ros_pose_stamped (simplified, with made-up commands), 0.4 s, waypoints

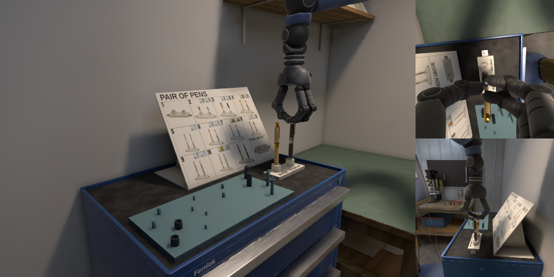R 628 -416 162, 0 0 -100, -95 32 0, 2, tips 0 -14 159, 15 13 161, -15 8 159. Base. Camera 304 400 312, 62 -75 -23, -77 -63 -2
pose: {position: {x: 0.6278, y: -0.4157, z: 0.1615}, orientation: {x: 0.582, y: -0.813, z: 0.001, w: 0.002}}
gripper: {position: 0.0016}
thumb: {thumb_x: 0.0000, thumb_y: -0.0135, thumb_z: 0.1588}
index: {index_x: 0.0152, index_y: 0.0134, index_z: 0.1609}
middle: {middle_x: -0.0152, middle_y: 0.0077, middle_z: 0.1589}
base: {forward: 0.0000, left: 0.0000, turn_left: 0.000}

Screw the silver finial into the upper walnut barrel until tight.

pose: {position: {x: 0.6325, y: -0.4194, z: 0.1610}, orientation: {x: 0.232, y: -0.973, z: 0.003, w: 0.001}}
gripper: {position: 0.0000}
thumb: {thumb_x: 0.0000, thumb_y: -0.0102, thumb_z: 0.1573}
index: {index_x: 0.0152, index_y: 0.0081, index_z: 0.1585}
middle: {middle_x: -0.0152, middle_y: 0.0076, middle_z: 0.1590}
